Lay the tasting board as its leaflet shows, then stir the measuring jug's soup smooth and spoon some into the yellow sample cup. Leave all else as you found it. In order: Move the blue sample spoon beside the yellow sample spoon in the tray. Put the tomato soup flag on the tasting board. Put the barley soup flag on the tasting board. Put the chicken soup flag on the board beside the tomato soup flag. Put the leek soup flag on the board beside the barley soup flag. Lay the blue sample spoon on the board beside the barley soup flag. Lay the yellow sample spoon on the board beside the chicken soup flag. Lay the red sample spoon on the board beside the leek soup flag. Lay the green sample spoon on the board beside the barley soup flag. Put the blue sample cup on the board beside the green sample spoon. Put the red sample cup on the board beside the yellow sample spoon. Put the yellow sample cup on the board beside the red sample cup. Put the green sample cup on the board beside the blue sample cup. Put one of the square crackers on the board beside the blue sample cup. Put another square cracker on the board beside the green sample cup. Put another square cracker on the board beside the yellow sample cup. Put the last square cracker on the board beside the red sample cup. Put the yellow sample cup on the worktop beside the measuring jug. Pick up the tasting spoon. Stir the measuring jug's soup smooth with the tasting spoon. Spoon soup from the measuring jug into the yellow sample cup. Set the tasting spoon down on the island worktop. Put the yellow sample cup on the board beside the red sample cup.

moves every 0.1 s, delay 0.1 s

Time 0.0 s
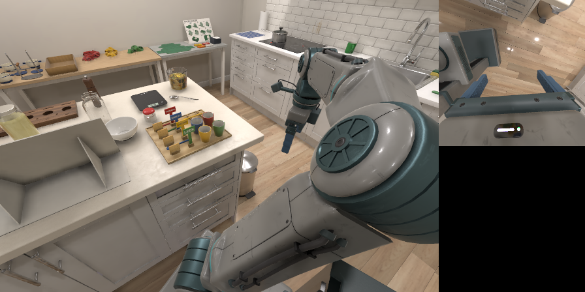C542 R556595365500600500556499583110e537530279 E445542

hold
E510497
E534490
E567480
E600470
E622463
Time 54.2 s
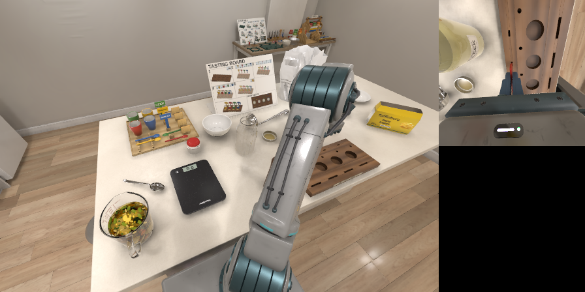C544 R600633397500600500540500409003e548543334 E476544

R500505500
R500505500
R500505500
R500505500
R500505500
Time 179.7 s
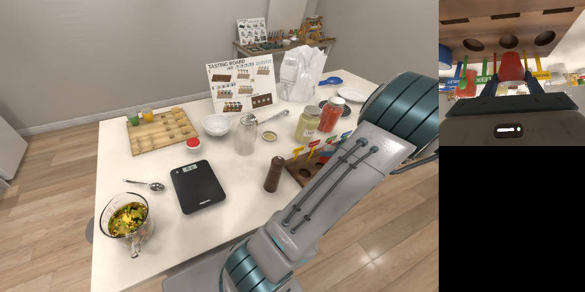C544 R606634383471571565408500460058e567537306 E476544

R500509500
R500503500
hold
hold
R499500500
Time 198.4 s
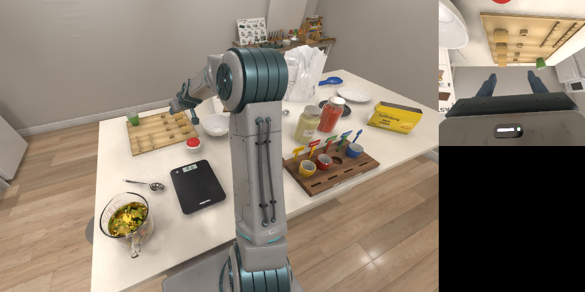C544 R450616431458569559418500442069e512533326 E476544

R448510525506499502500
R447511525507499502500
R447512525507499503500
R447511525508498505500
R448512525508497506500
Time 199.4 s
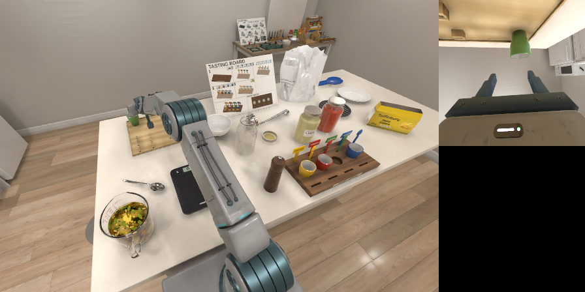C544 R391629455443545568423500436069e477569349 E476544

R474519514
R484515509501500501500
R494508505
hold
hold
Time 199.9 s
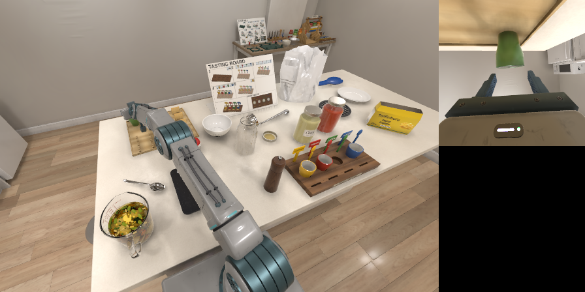C544 R380636460441542569424500435069e467590352 E476544

hold
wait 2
R500505500
R500510500
R501515500
R501516500
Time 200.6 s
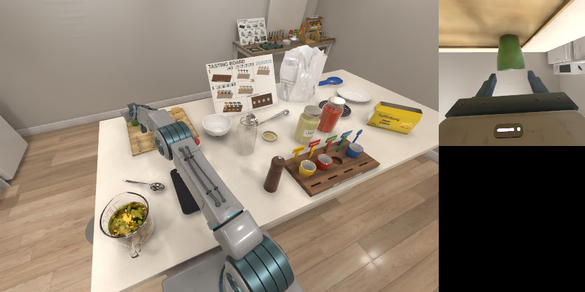C544 R380639460441542569424500435069e467591353 E476544

R501515500
R500513500
R500507500
R500501501500500500460
R501499500500500500460
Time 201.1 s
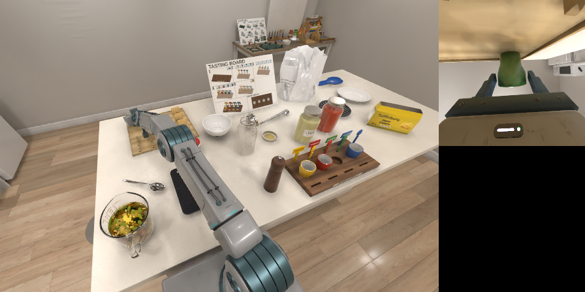C544 R380646460441542569424500435069e467595354 E476544

R501500500500500500460
R501500500500500500490
R500499500500500500490
R500494500500500500490
R501487500
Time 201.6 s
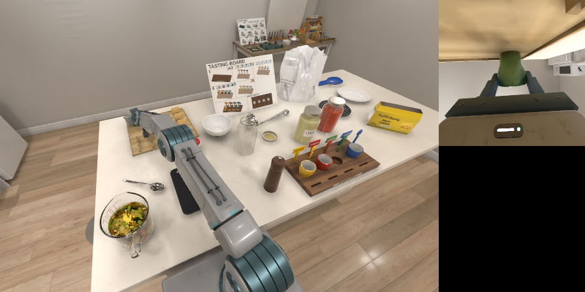C544 R381645460441542569424500435057e468595354 E476544

R507478501
R514473502500500499500
R527473503499501498500
R539478503497502497500
R551485505496503496500
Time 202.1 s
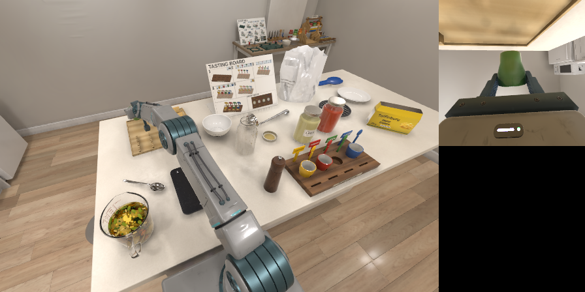C544 R387635461442543569423501436057e472584353 E476544

R558491505495503494500
R560495503494503493500
R561497501494504494500
R561498500494504495500
R561497499494503495500
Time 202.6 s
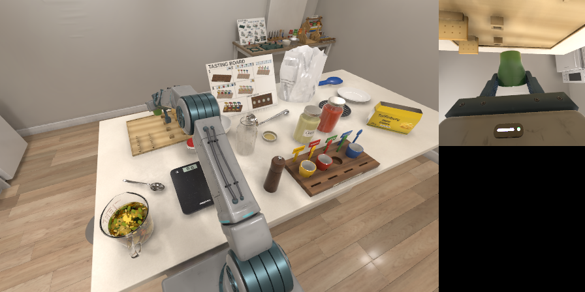C544 R417630463451555568420503440057e487566352 E476544

R561497497494503495500
R560497495495503496500
R559497494495502497500
R560496493495502497500
R560496491495502498500e536485492
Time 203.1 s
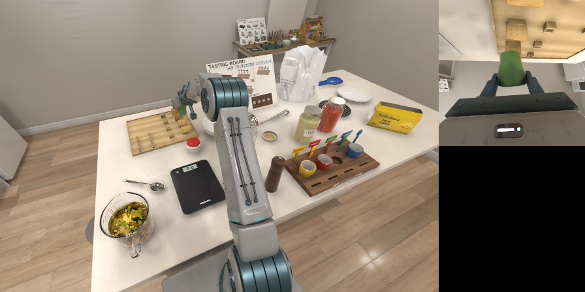C544 R450628462459565565417504444057e504554349 E476544

R558495490495501499500e538487491
R558495489495501499500e536487490
R558494488495501499500
R557494486496501500500
R557494486497501501500
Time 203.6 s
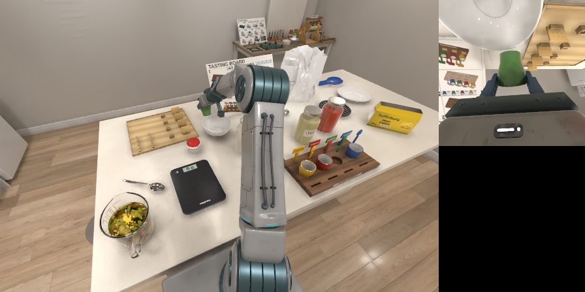C544 R482626456463571560416501446057e524547344 E476544

R557493485497501501500
R556492483497501501500
R555492482498501502500
R556492482498501502500
R555492481499501502500e531496480
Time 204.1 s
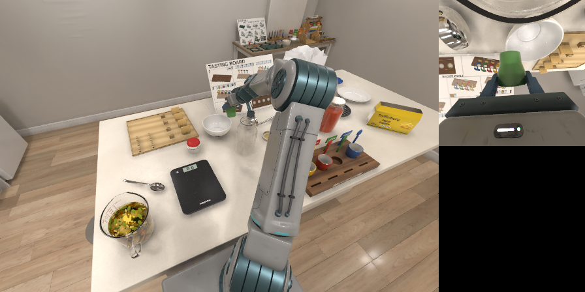C544 R516621447463573557415497448057e544541333 E476544

R554491480500501502500
R554490479500501503500
R553490478500500503500
R553490477501500503500
R553489477502501503500
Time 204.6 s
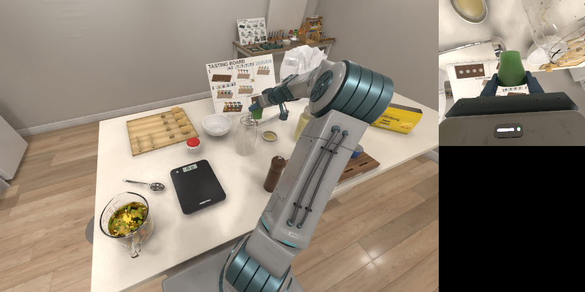C544 R543617437461572557414493449057e556539324 E476544

R552489476502501503500
R552489475503501503500
R552489474503501503500e521502478
R551488474504502503500e521503478
R551488474504502502500e519503479
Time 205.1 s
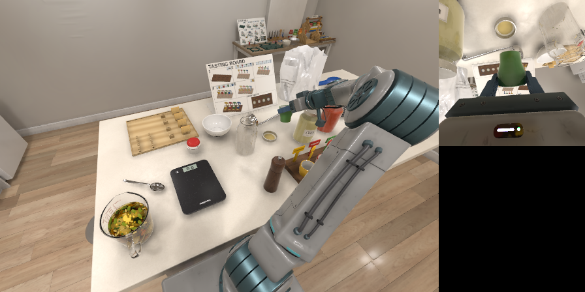C544 R571611424458567561414490451057e567539312 E476544

R550488473505501502500
R549488472506502502500
R550489471506502502500
R549491470506502502500
R549495470507502502500
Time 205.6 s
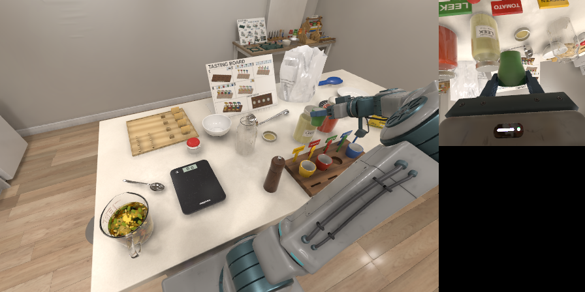C544 R599604409458559569412492453057e576541301 E476544

R546503471507503501500
R541512473507503500500e522516480
R532526479508503500500
R524539484508503500500
R514548491506503500500
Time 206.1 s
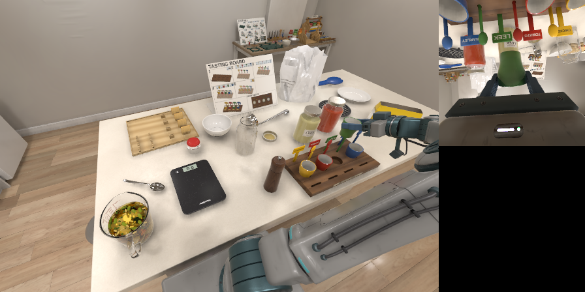C544 R622609395460548578410496456057e588549291 E476544

R507550496504502500500
R502547499503501499500
R501541500501501499500
R500530500500501500500e512518498
R499520500
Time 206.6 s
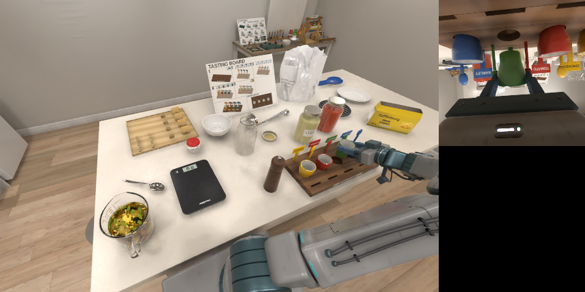C544 R626634392463542583409500459057e599562288 E476544

R500510499
hold
hold
hold
R499500500
R499501501
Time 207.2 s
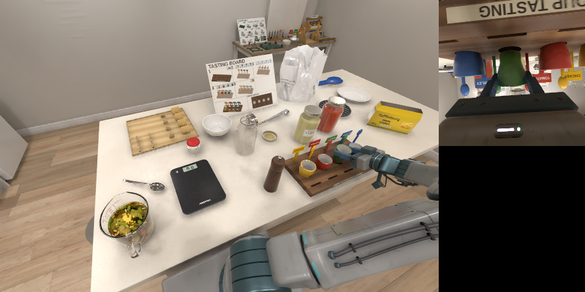C544 R626639392463542583409500460057e601565287 E476544

R499503501
R500505500
R500505499
R500505500
R500505500
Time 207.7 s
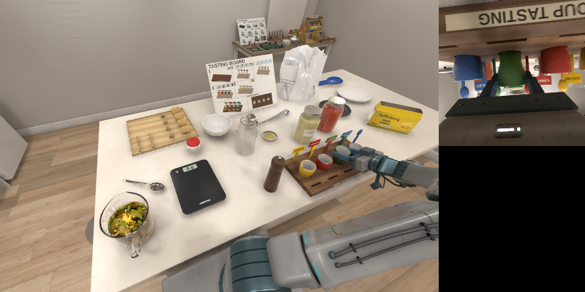C544 R626641392463542583409500460057e602566287 E476544

R500505500
R500505500
R500505500
R500505500
R500505499
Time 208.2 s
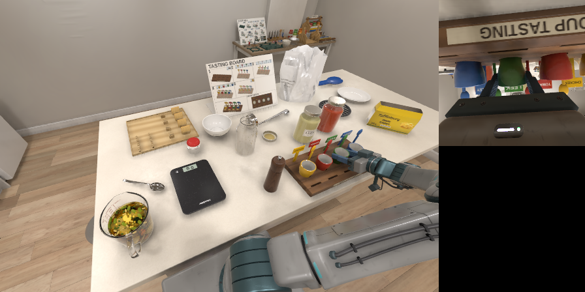C544 R626644392463542583409500460057e603568288 E476544

hold
R499501500
hold
hold
R500501500500500500512
hold
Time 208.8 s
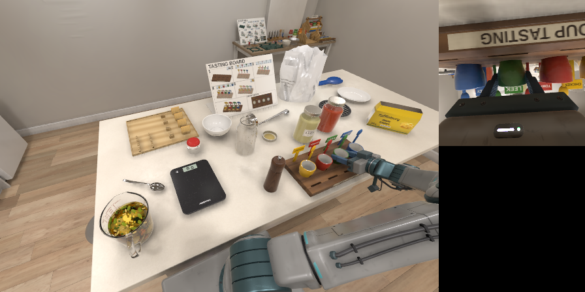C544 R626645392463542583409500460059e603569288 E476544

hold
hold
R499497500
R499491500
R500484500
R500478500
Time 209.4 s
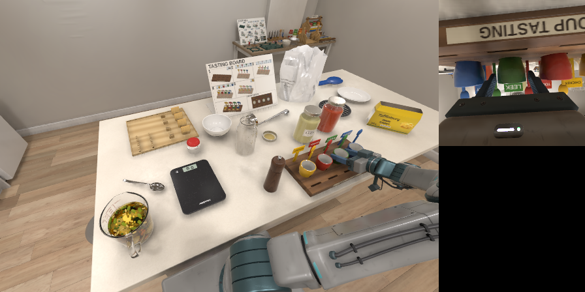C544 R626643392463542583409500460069e603568288 E476544

R498473502
R494468505500499500500
R487465511500497498500
R480465517498496495500
R471468523497493493460
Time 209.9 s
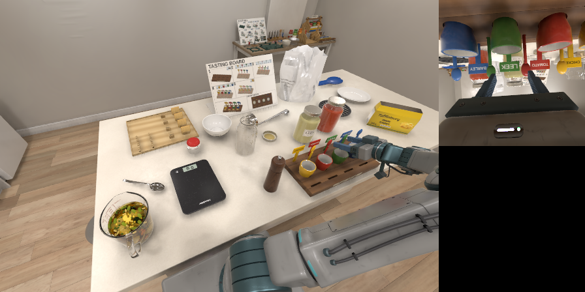C544 R622627396462543582410502457069e596559289 E476544

R464472528496491490460e479479518
R459479530496489489460e478481521
R455483530496488488481e476482524
R452488530495488488500e474484525
R450491529495489488500e473486525
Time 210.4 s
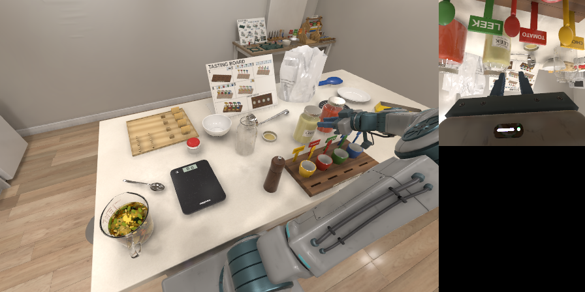C544 R601615411458557570421515440029e584547299 E476544

R450493527495489487500e473488524
R449495524495488487500
R448496523495488488500
R447497522495488488500
R447499520495488487500
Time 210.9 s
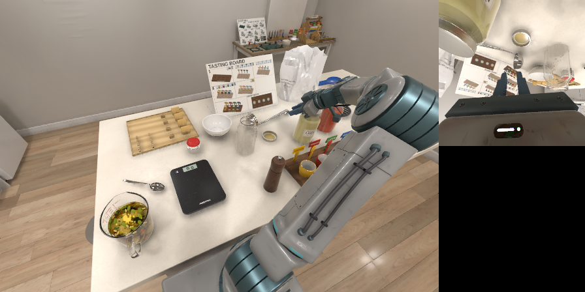C544 R573612424459573555441525423020e569541312 E476544

R446500518495488487500
R446501517495488488500
R445501516496489488500
R445502514496489488500
R445502512495488487500
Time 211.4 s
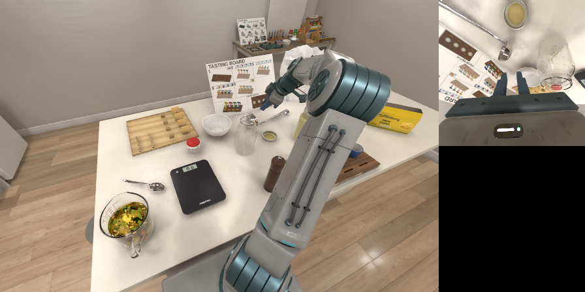C544 R543612433467586540466529410020e553539325 E476544

R445503511495488487500e472505522
R444503510495488488500
R445504509495488488500
R444505508495488487500
R444505507496489487500
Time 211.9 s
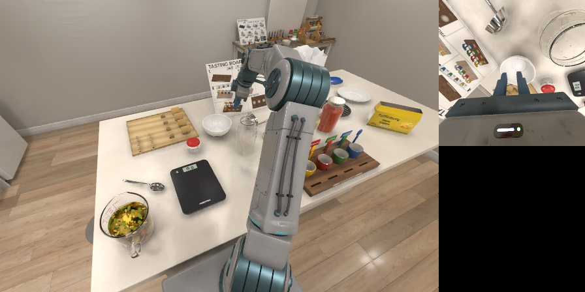C544 R513614439481595525495525403020e536542337 E476544

R444505505496489488500
R445507503495488488500
R445510503495488488500
R446513502495488488500
R446516500495488487500
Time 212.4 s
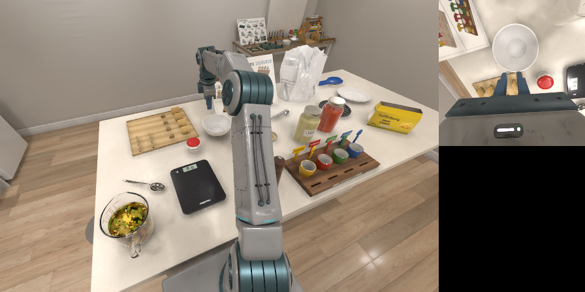C544 R483618441499599515521514403020e515551348 E476544

R450522499496489488500
R454529498496489489500
R464533498497491491500
R472536498498494494500
R482533498499497497500e487521506
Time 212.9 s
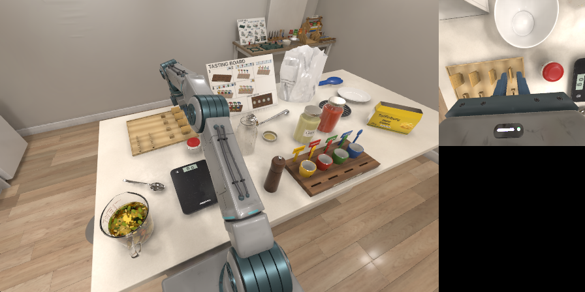C544 R459633440517598509541501409020e492570356 E476544

R491527499e496513505
R497517500e499505503
R499507500500500500500e500502501
hold
hold
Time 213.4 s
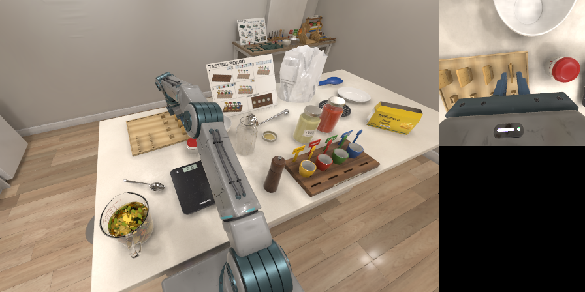C544 R455643439519598509542500409020e488577359 E476544

hold
R501502500
R501505501500499500500
R501507502
R501509502
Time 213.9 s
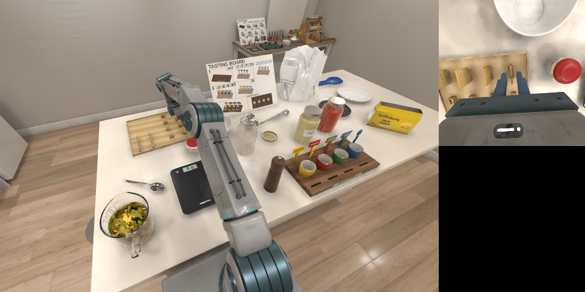C544 R455644440519598509543500410020e488577359 E476544

R500511501501500500500
R500512500
R500510500
R500508500
R500505500
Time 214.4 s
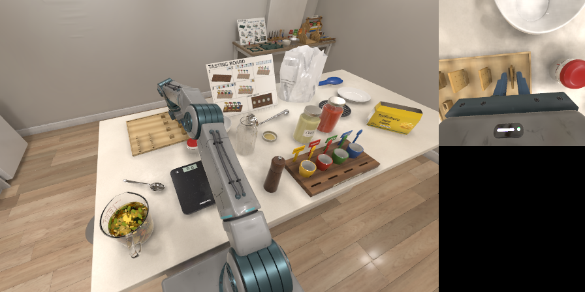C544 R455650440519598509543500410020e488578359 E476544

R500502500500499500493
hold
R500499500500500500493
hold
R500500500500500500497
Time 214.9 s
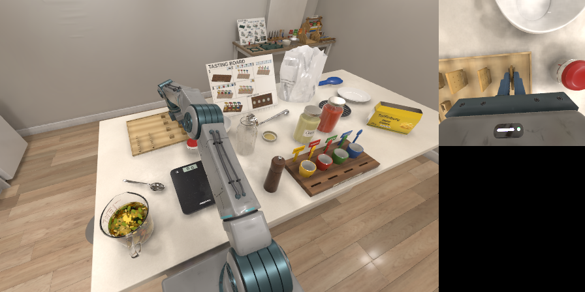C544 R455650440519598509544500410008e488579360 E476544

hold
R500500500500500500497
hold
R500499500
R500495500
R501489500
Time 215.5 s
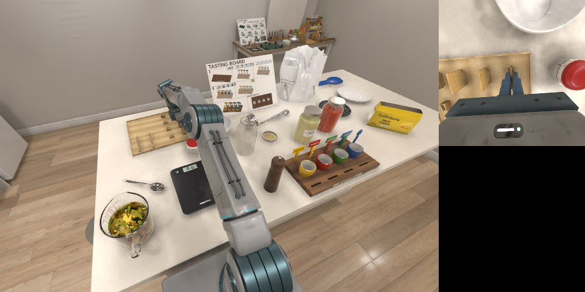C544 R455650440519598509544500410004e488579360 E476544

R504482500
R509477500
R518472501
R528470500
R540471500
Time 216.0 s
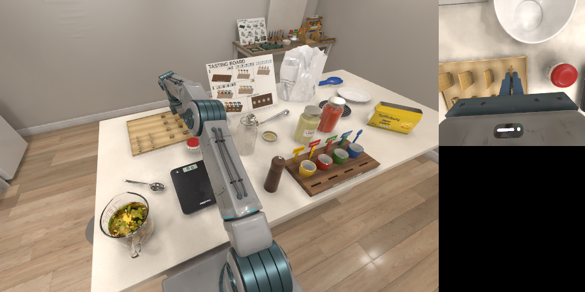C544 R459640440519598510544500410004e491574358 E476544

R548473500
R554477499499501500500
R556480497e535476491
R557483496
R558485495
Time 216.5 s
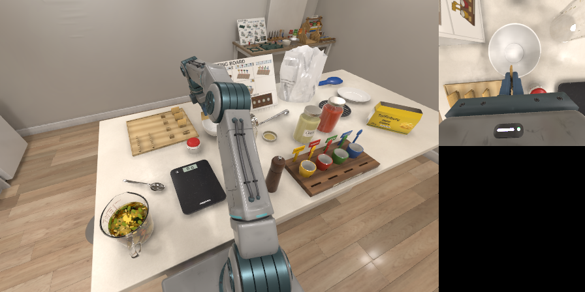C544 R485627440519598509543500410004e507559354 E476544

R557487494
R557487493500501501500
R558488491
R558490490
R558491489
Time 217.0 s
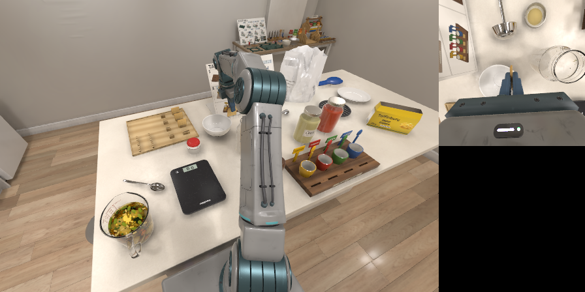C544 R520619436518598509543501409004e526547345 E476544

R558491488e527491486
R558492487e526493486
R558493486e524493487
R556493485500501499500e522494487
R556494484e522495488
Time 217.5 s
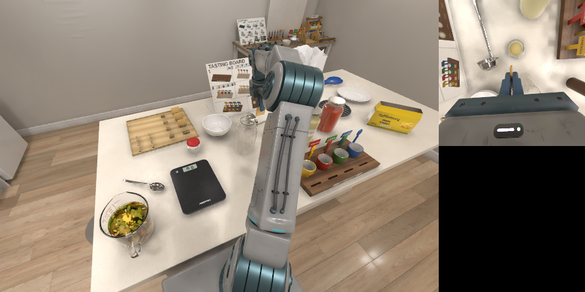C544 R548615431518598509543501409004e537543338 E476544

R557495483e521497488
R557497482e521498489
R556498481
R555498481
R555499479500501500500
